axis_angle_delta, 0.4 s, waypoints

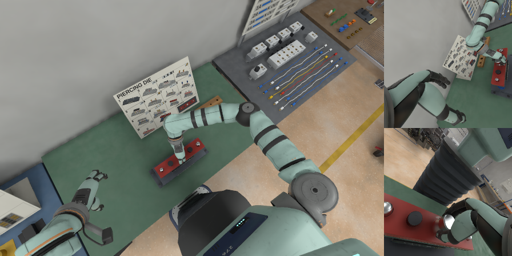R 382 -55 1000, 0 -1 -100, -91 41 -1, 26, tips 13 19 104, 21 58 105, 6 58 106. L 380 225 1290, 0 0 -100, -87 50 0, 66, tips 12 0 104, 20 -79 105, 5 -79 105. Base. Camera 244 64 1844, 24 -27 -93, -60 -80 8

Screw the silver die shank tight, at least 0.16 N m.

right position: -0.1 -0.1 0.0; rotation: 0.01 -0.01 -1.00 43.1; gripper: 2.7; thumb: 0.0 -0.1 0.0; index: 0.0 0.1 0.0; middle: 0.0 0.1 0.0
left position: 0.0 0.0 0.0; gripper: 6.6; thumb: 0.0 0.0 0.0; index: 0.0 0.0 0.0; middle: 0.0 -0.1 0.0
base: 0.0 0.0 0.0
